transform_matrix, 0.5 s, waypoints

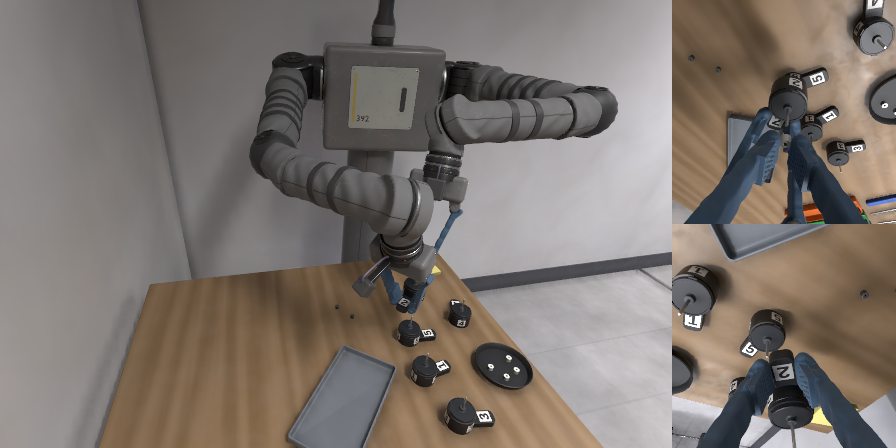R 591 -14 102, -28 23 -93, -64 -77 0, 21. L 563 11 177, 32 -17 -93, 47 88 0, 9. Camera 1105 -197 560, -87 8 -49, 6 100 4
right matrix: 0.716 -0.639 -0.280 0.591 -0.597 -0.769 0.227 -0.014 -0.360 0.004 -0.933 0.102; gripper: 0.021
left matrix: -0.824 0.470 0.316 0.563 0.438 0.883 -0.170 0.011 -0.359 -0.002 -0.933 0.177; gripper: 0.009

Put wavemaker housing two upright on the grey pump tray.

right matrix: 0.716 -0.639 -0.280 0.591 -0.597 -0.769 0.228 -0.014 -0.361 0.004 -0.932 0.103; gripper: 0.000
left matrix: -0.824 0.470 0.316 0.563 0.438 0.883 -0.170 0.011 -0.359 -0.002 -0.933 0.165; gripper: 0.007
